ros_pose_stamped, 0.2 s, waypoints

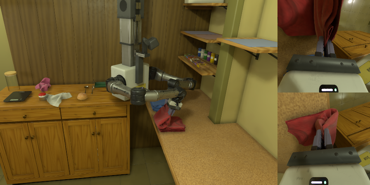R 485 -50 165, -21 -22 -95, -58 -76 31, 8. L 377 46 165, 1 -41 -91, -67 -68 30, 7. Base. Camera 1243 -1177 891, -64 66 -39, 71 70 2
right_pose: {position: {x: 0.4848, y: -0.0496, z: 0.1647}, orientation: {x: 0.935, y: -0.318, z: -0.066, w: 0.142}}
right_gripper: {position: 0.0082}
left_pose: {position: {x: 0.3772, y: 0.0461, z: 0.1650}, orientation: {x: 0.914, y: -0.347, z: 0.080, w: 0.192}}
left_gripper: {position: 0.0072}
base: {forward: 0.0000, left: 0.0000, turn_left: 0.000}

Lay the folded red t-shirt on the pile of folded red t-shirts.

right_pose: {position: {x: 0.4874, y: -0.0468, z: 0.1626}, orientation: {x: 0.933, y: -0.318, z: -0.069, w: 0.151}}
right_gripper: {position: 0.0071}
left_pose: {position: {x: 0.3798, y: 0.0489, z: 0.1629}, orientation: {x: 0.913, y: -0.346, z: 0.077, w: 0.201}}
left_gripper: {position: 0.0074}
base: {forward: 0.0000, left: 0.0002, turn_left: 0.000}
